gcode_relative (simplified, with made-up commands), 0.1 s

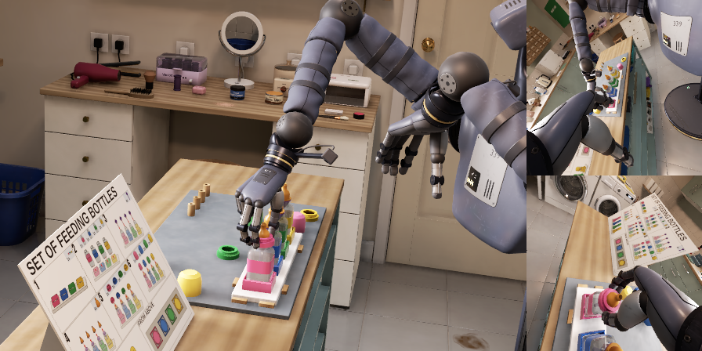R 539 -88 128, 0 0 -100, 81 59 0, 42, tips 15 17 124, 25 74 126, 6 74 125, -10 43 56, -22 42 51. L 370 200 343, 0 0 -100, -9 100 0, 96, tips 15 12 123, 21 -106 124, 4 -106 125, -13 -107 122, -28 -104 102. Camera 1022 1429 784, -29 -91 -32, -96 28 7

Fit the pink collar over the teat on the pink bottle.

T1 G91 G1 X-0.4 Y0.2 Z0.2 A0.1 B-0.1 C-6.9 S27.5
